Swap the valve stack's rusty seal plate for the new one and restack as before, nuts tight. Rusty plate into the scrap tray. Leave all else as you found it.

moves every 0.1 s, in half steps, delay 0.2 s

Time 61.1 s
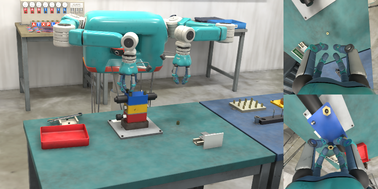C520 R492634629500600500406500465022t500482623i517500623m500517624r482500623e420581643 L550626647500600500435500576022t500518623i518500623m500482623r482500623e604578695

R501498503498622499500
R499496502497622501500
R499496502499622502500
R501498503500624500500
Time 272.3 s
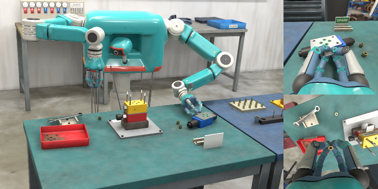C520 R456630628500600500579500439007t500490623i511500623m500511623r488500623e386578649 L576668655535521409439431461002t500509621i510500623m500493622r494500623e616624730

Ri481497489r520497488 L485460495483504494500t500472476i460500456m500538458r539500456
Ri481497489r520497488 L467450486490506498500t500477483i464500467m501533468r535500467
Ri481497488r520497488 L447440477496508498500i465500467m501533469r534500468
Ri481497488r520497488 L430430469500510500500t500475480i462500462m501536463r537500462
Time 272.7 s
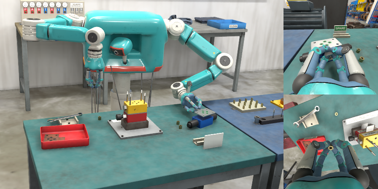C520 R456630628500600500579500439007t500490623i511500623m500511623r488500623e386578649 L574661655534507406435430471002t500508621i509500623m500493622r494500622e615625729

Ri481497488r520497488 L422424468503510499500t500472477i460500456m500538458r539500456e475498442
Ri481497488r520497488 L414424471501510498500t500472476i460500455m500538457r540500455e465500433
Ri481497488r520497488 L410426475500512500500
Ri481497489r520497488 L405434486500512500500
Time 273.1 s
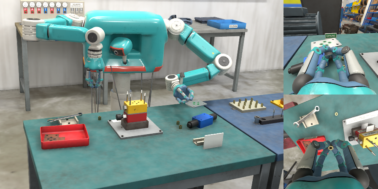C520 R456630628500600500579500439007t500490623i511500623m500511623r488500623e386578649 L558647648528508404433430475002t500508621i509500623m500493622r494500622e610625717

Ri481497489r520497488 L400438492500514500500
Ri481497489r520497488 L396446495498514499500
Ri481497488r520497488 L393452496498514499500
Ri481497488r520497488 L392466491498514499500
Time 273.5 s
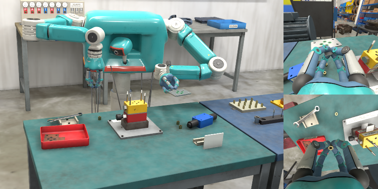C520 R456630628500600500579500439007t500490623i511500623m500511623r488500623e386578649 L537633644518508402432429481002t500508621i509500623m500493622r494500622e597628703

Ri481497488r520497488 L388482485498514499500
Ri481497488r520497488 L390494479498514499500
Ri481497488r520497488 L395498479497514501500e418502463
Ri481497489r520497488 L415498484496512500500e436496472
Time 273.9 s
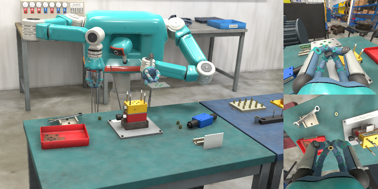C520 R456630628500600500579500439007t500490623i511500623m500511623r488500623e386578649 L514628641509508401430430488002t500508621i509500623m500493622r494500622e579631692

Ri481497489r520497488 L436498490496512500500
Ri481497489r520497488 L463498494497510501500
Ri481497488r520497488
Ri481497488r520497488 L499498502
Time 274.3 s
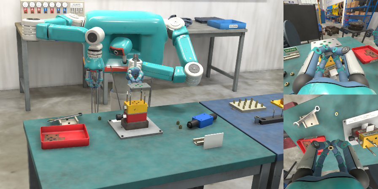C520 R456630628500600500579500439007t500490623i511500623m500511623r488500623e386578649 L497629638500505400429429496002t500508621i509500623m500493622r494500622e569630688

Ri481497488r520497488
Ri481497488r520497488
Ri481497489r520497488
Ri481497489r520497488 L499500502499498497500
Ri481497489r520497488 L500512500498494495500
Ri481497488r520497488 L500520500498490495500t500472477i460500454m501538456
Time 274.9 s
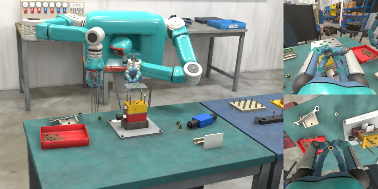C520 R456630628500600500579500439007t500490623i511500623m500511623r488500623e386578649 L496629637499505400430429497002t500508621i509500623m500493622r494500622e568630688

Ri481497488r520497488 L499520502
Ri481497488r520497488 L499516502
Ri481497488r520497488 L499514502
Ri481497489r520497488 L501512503
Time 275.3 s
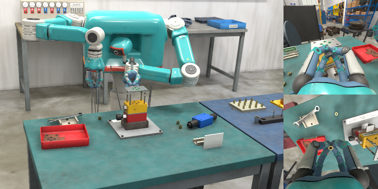C520 R456630628500600500579500439007t500490623i511500623m500511623r488500623e386578649 L496633637504505400428431494002t500508621i509500623m500493622r494500622e566632689

Ri481497489r520497488 L499512502
Ri481497488r520497488 L499510502
Ri481497488r520497488
Ri481497488r520497488
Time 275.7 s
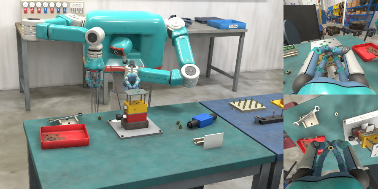C520 R456630628500600500579500439007t500490623i511500623m500511623r488500623e386578649 L496637637504505400428431494002t500508621i509500623m500493622r494500622e566634690

Ri481497488r520497488
Ri481497489r520497488
Ri481497489r520497488 L501502503
Ri481497489r520497488 L501520503
Ri481497488r520497488 L499534502t500473478i459500453m501538456r539500456
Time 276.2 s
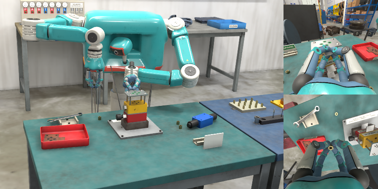C520 R456630628500600500579500439007t500490623i511500623m500511623r488500623e386578649 L496638637504505400428431494002t500508621i509500623m500493622r494500622e566634690

Ri481497488r520497488 L498532504
Ri481497488r520497488 L498526504
Ri481497488r520497488 L499522502
Ri481497489r520497488 L501518503t500481487i468500473m501530474r530500474
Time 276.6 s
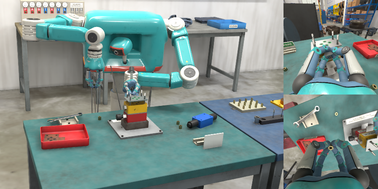C520 R456630628500600500579500439007t500490623i511500623m500511623r488500623e386578649 L496645637504505400428431494002t500508621i509500623m500493622r494500622e566636692

Ri481497489r520497488 L501508503t500495497i491500495m500508495r509500495
Ri481497489r520497488 Lt500501500i501500500m500499500r499500500
Ri481497488r520497488 L499498502t500502500i503500500m500498500r498500500
Ri481497488r520497488 Lt500503500i504500500m500497500r497500500
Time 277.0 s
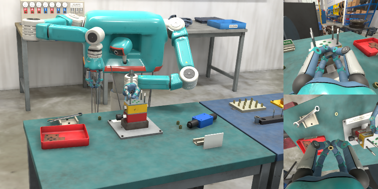C520 R456630628500600500579500439007t500490623i511500623m500511623r488500623e386578649 L496648637504505400428431494005t500510622i510500623m500492623r492500623e566637693

Ri481497488r520497488 Lt500505500i506500500m500494500r494500500
Ri481497488r520497488 Lt500509500i509500500m500489500r488500499
Ri481497489r520497488 Lt500511500i507500500
Ri481497489r520497488 Lt500505500m500494500r493500500
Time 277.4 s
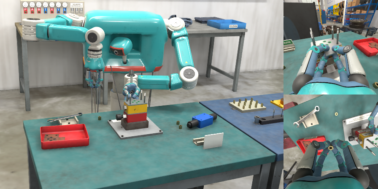C520 R456630628500600500579500439007t500490623i511500623m500511623r488500623e386578649 L496648637504505400428431494016t500516622i516500623m500486623r487500623e566637693

Ri481497489r520497488 Lt500500501
Ri481497488r520497488 Lr500500501
Ri481497488r520497488
Ri481497488r520497488
Ri481497488r520497488
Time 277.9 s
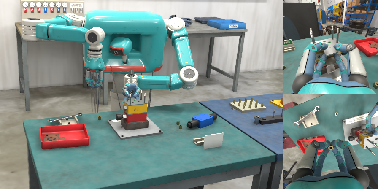C520 R456630628500600500579500439007t500490623i511500623m500511623r488500623e386578649 L496648637504505400428431494026t500519623i520500623m500480623r480500623e566637693

Ri481497489r520497488
Ri481497489r520497488 L500496509
Ri481497489r520497488 L500496524
Ri481497488r520497488 L504494539504500502500t500506500i505500500m500494500r494500500
Ri481497488r520497488 L520490543518498509500t500515500i514500500m500486500r486500500
Ri481497488r520497488 L538486538533496515500t500522500i522500500m500478500r478500500
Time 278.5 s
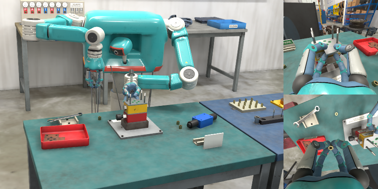C520 R456630628500600500579500439007t500490623i511500623m500511623r488500623e386578649 L496648640504505400428431494026t500520623i520500623m500480623r480500623e566638694

Ri481497488r520497488 L550482530543494521500t500526500i527500500m500473500r473500500
Ri481497489r520497488 L555482524549494523500t500526500i528500500m500472500r472500500
Ri481497489r520497488 L557482520551492524500
Ri481497489r520497488 L560484517551488524500r488500499
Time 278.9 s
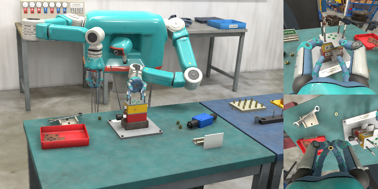C520 R456630628500600500579500439007t500490623i511500623m500511623r488500623e386578649 L505645648504531405437427474073t500544624i543500624m500458623r458500624e575639698

Ri481497488r520497488 L560488513550486521500
Ri481497488r520497488 L566496509547486518500
Ri481497488r519497488 L580504505541488515500
Ri481497488r520497488 L592512497538488513500e570480531
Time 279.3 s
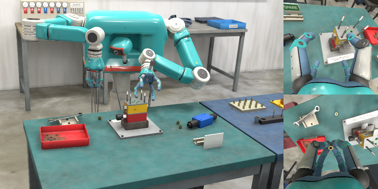C520 R456630628500600500579500439007t500490623i511500623m500511623r488500623e386578649 L518644651503563423453432443102t500558624i558500623m500442623r442500623e582639702

Ri481497489r520497488 L600518490536488513500e590452525
Ri481497489r520497488 L604522485537486511500e586444528
Ri481497489r520497488 L605524483538484509500e578440528
Ri481497488r520497488 L603526484536484508500e564448528
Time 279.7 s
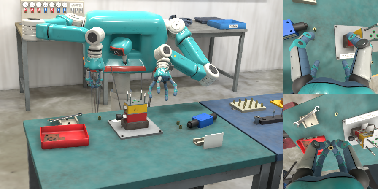C520 R456630628500600500579500439007t500490623i511500623m500511623r488500623e386578649 L538648650501582443465447422103t500558624i558500623m500442623r442500623e599631708

Ri481497488r520497488 L603524484536484508500
Ri481497488r519497488 L602524486536484508500
Ri481497488r520498488 L600524485537484506500
Ri481497489r520498488 L594524485535484505500
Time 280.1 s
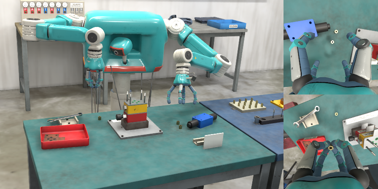C520 R456630628500600500579500439007t500490623i511500623m500511623r488500623e386578649 L560654647500595468478468408103t500558624i558500623m500442623r442500623e610622713

Ri481497489r520498488 L575516487536484504500e506466483
Ri481497488r520498487 L553510492530486501500e499468473
Ri481497488r519498488 L526502497518492500500
Ri481498488r519498488
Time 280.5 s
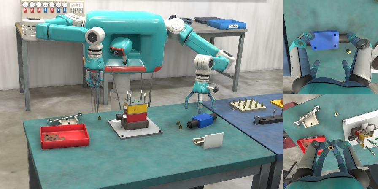C520 R456630628500600500579500439007t500490623i511500623m500511623r488500623e386578649 L578659644498600494490493401103t500558624i558500623m500442623r442500623e612615711

Ri481498488r519498488
Ri481498488r519498488
Ri481498488r519498488
Ri481498488r519498488
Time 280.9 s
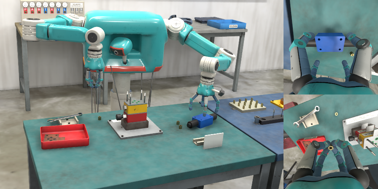C520 R456630628500600500579500439007t500490623i511500623m500511623r488500623e386578649 L580659644498600499492499400103t500558624i558500623m500442623r442500623e612615710

Ri481498488r519498488 L501510503
Ri481498488r519498488 L502528505
Ri481498488r519498488 L502540505
Ri481498488r519498488 L501544503
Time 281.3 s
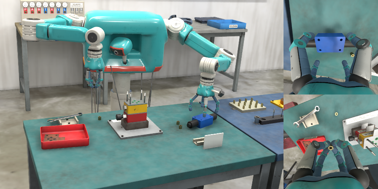C520 R456630628500600500579500439007t500490623i511500623m500511623r488500623e386578649 L580662645498600499493498400103t500558624i558500623m500442623r442500623e611616711

Ri481498488r519498488 L499542502
Ri481498488r519498488 L499536502
Ri481498488r519498488 L499522502
Ri481498488r519498488 L499508502
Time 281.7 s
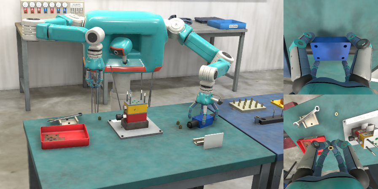C520 R456630628500600500579500439007t500490623i511500623m500511623r488500623e386578649 L581672645499600499492499400103t500558624i558500623m500442623r442500623e610620712

Ri481498488r519498488
Ri481498488r519498488 Lt500497500i499500500m500502500r502500500
Ri481498488r519498488 Lt500494500i495500500m500506500r505500500
Ri481498488r519498488 Lr505500500
Ri481498488r519498488 Li495500500m500506500r505500500
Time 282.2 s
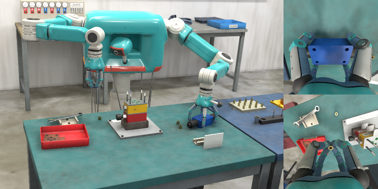C520 R456630628500600500579500439007t500490623i511500623m500511623r488500623e386578649 L581673645499600499492498400099t500556624i557500623m500444623r443500623e610621712

Ri481498488r519498488 Li495500500m500506500r505500500
Ri481498488r519498488 Li495500500m500506500r505500500
Ri481498488r519498488 Lt500499499i495500500m500505500r505500500
Ri481498488r519498488 Lt500497499i495500500m500505500r505500500
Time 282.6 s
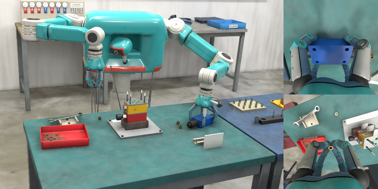C520 R456630628500600500579500439007t500490623i511500623m500511623r488500623e386578649 L581673645499600499492498400088t500552624i551500623m500451623r449500623e610621712

Ri481498488r519498488 Lt500497500i499500500m500501500r505500500
Ri481498488r519498488 Lt500496500r505500500
Ri481498488r519498488 Lt500499500i497500500m500503500r503500500
Ri481498488r519498488 Lt500483498i473500495m500527495r525500495
Ri481498488r519498488 Lt500469493i454500485m500546484r544500485
Ri481498488r519498488 Lt500461487i446500475m500553474r552500474
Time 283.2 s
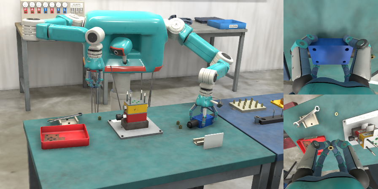C520 R456630628500600500579500439007t500490623i511500623m500511623r488500623e386578649 L581673645499600499492498400083t500550623i549500623m500453623r453500623e610621712

Ri481498488r519498488 Lr551500475
Ri481498488r519498488
Ri481498488r519498488 Lt500463488i448500476
Ri481498488r519498488
Ri481498488r519498488
Ri481498488r519498488
Ri481498488r519498488 L499488502
Ri481498488r519498488 L499478502
Ri481498488r519498488 L496464498
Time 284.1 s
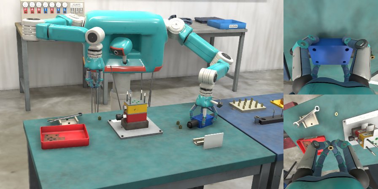C520 R456630628500600500579500439007t500490623i511500623m500511623r488500623e386578649 L581673645499600499492499400076t500546622i546500623m500456623r456500623e610621712

Ri481498488r519498488 L492454498
Ri481498488r519498488 L483436499498504499500
Ri481498488r519498488 L476424495
Ri481498488r519498488 L466410493500504500500e503450470
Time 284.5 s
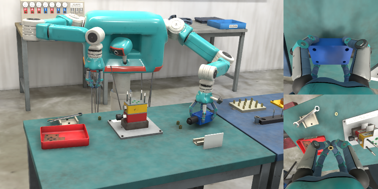C520 R456630628500600500579500439007t500490623i511500623m500511623r488500623e386578649 L579665645499600499491498400076t500546622i546500623m500456623r456500623e611618710

Ri481498488r519498488 L461402493500504500500e504432464
Ri481498488r519498488 L460396492498504499500e503416461
Ri481498488r519498488 L457396493500504500500e496414461
Ri481498488r519498488 L450400489500504500500e487418458
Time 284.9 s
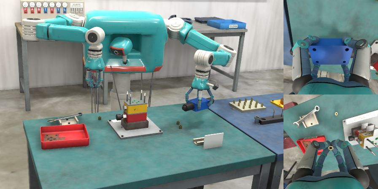C520 R456630628500600500579500439007t500490623i511500623m500511623r488500623e386578649 L571647643499600498488498401076t500546622i546500623m500456623r456500623e611605703

Ri481498488r519498488 L440406487500506500500e473434454
Ri481498488r519498488 L425420485500508500500e463438452
Ri481498488r519498488 L413434483498510499500e449442445
Ri481498488r519498488 L405452482498510499500e440452445
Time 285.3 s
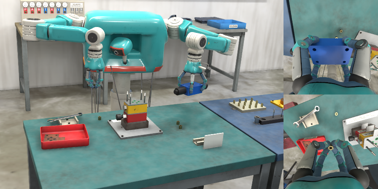C520 R456630628500600500579500439007t500490623i511500623m500511623r488500623e386578649 L558629640498600499484498401076t500546622i546500623m500456623r456500623e606590693

Ri481498488r519498488 L399464479500510500500e431464445
Ri481498488r519498488 L399476479500510500500e428478451
Ri481498488r519498488 L403486481498510499500
Rt500513492i481498488r519498488 L405488482498510499500
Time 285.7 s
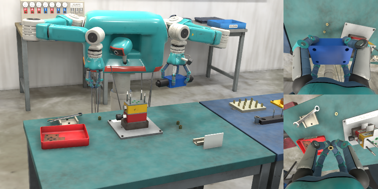C520 R456630628500600500579500439007t500490623i511500623m500511623r488500623e386578649 L537622635498600499476499403076t500546622i546500623m500456623r456500623e592582682

Ri481498488r519498488 L407492482498510499500
Ri481498488r519498488 L407492482497510501500
Ri481498488r519498488 L407492482497510501500
Ri481498488r519498488 L415492484500510500500
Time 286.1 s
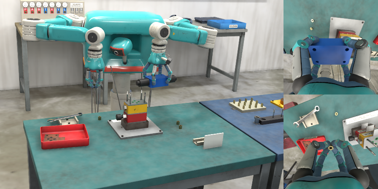C520 R456630628500600500579500439007t500490622i511500623m500511623r488500623e386578649 L517622630499600498469498405076t500546622i546500623m500456623r456500623e574581674

Ri481498488r519498488 L426492487500510500500
Ri481498488r519498488 L449502491498508499500
Ri481498488r519498488 L473512496
Ri481498488r519498488 L491510500
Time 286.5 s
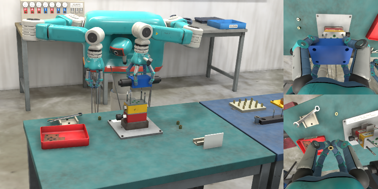C520 R456630628500600500579500439007t500490622i511500623m500511623r488500623e386578649 L501623627499600499462498407076t500546622i546500623m500456623r456500623e559581671

Ri481498488r519498488 L496500503
Ri481498488r519498488
Ri481498488r519498488
Ri481498488r519499488
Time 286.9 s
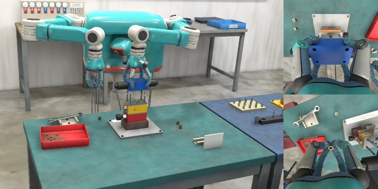C520 R456630628500600500579500439007t500490622i511500623m500511623r488500623e386578649 L500626626499600498462498407076t500546622i546500623m500456623r456500623e557582670

Ri481498488r519499488 L501492503
Ri481499488r519499488
Ri481499488r519499488 L500492504
Ri481499488r519499488
Ri481499488r519499488 L500492504
Ri481499488r519499488
Ri481499488r519499488
Ri481499488r519499488 L501494503
Ri481499488r519499488 L501502503502502501500i448499476m501551474r550499475
Ri481499488r519499488 L501510503504502502500i448499476m501551474r550499475
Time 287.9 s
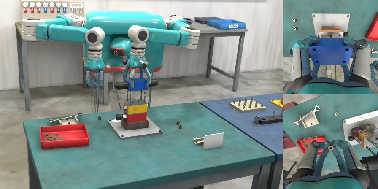C520 R456630628500600500579500439007t500490622i511500623m500511623r488500623e386578649 L500626627499600498462498407076t500546622i546500623m500456623r456500623e558582670

Ri481499488r519499488 L499512502i448499476m501551474r550499475
Ri481499488r519499488 L499510502i448499476m501551474r550499475
Ri481499488r519499488 L498506504i448499476m501551474r550499475
Ri481499488r519499488 L500504504i448499476m501551474r550499475
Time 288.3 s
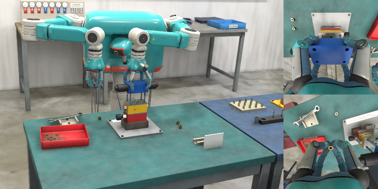C520 R456630628500600500579500439007t500490622i511500623m500511623r488500623e386578649 L500629627498600500461499408076t500546622i546500623m500456623r456500623e558585670

Ri481499488r519499488 Li448499476m501551474r550499475
Ri481499488r519499488 L501494503i448499476m501551474r550499475
Ri481499488r519499488 Li448498476m501551474r550499475
Ri481499488r519499488 Li448498476m501551474r550498475
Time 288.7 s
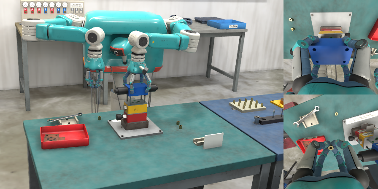C520 R456630628500600500579500439007t500490622i511500623m500511623r488500623e386578649 L500632627498600500461499408076t500546622i546500623m500456623r456500623e558586670

L498496504i448498476m501551474r550498475
L500514504i448498476m501551474r550498475
L500528504i448498476m501551474r550498475e502514501
L499528502i448498476m502550474r550498475e501516503
L501524503i448498476m502551474r550498475e499516502
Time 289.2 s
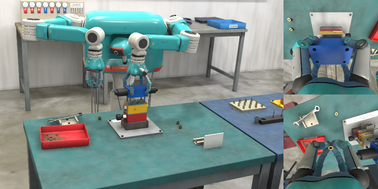C520 R456630628500600500579500439007t500490622i511500623m500511623r488500623e386578649 L500636627498600500462499408076t500546622i546500623m500456623r456500623e558588671

L500518504i448498476m502551474r550498475e500508500
L500510504i448498476m502551474r550498475
L500500504i448498476m502551474r550498475
Li448498476m502551474r550498475
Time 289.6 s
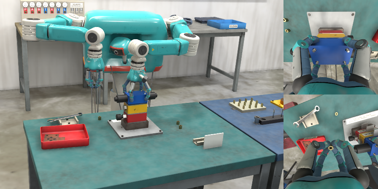C520 R456630628500600500579500439007t500490622i511500623m500511623r488500623e386578649 L500641627498600500462499408076t500546622i546500623m500456623r456500623e558590671

Li448498476m502550474r550498475
Li448498476m502550474r550498475
L500500504t500475495i463499489m501537488r536499488
Lt500494499i490500499m500510499r509500499
L500498504t500501500i501500500m500499500r499500500
L501496503t500502500i502500500m500498500r498500500
L501488503t500503500i502500500m500497500r497500500
L499466502t500504500i504500500m500495500r494500500
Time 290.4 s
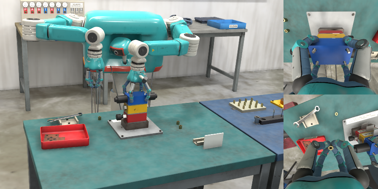C520 R456630628500600500579500439007t500490622i511500623m500511623r488500623e386578649 L500641627498600500462499408081t500548622i548500623m500454623r454500623e558590671

L503444504500496500500t500511500i512500500m500487500r487500500
L513430506500484500500i513500500m500487500
L531438508500462500500t500490501i493500500m500508500r508500500
L554466512500428500500t500482501i489500500m500511500r512500500
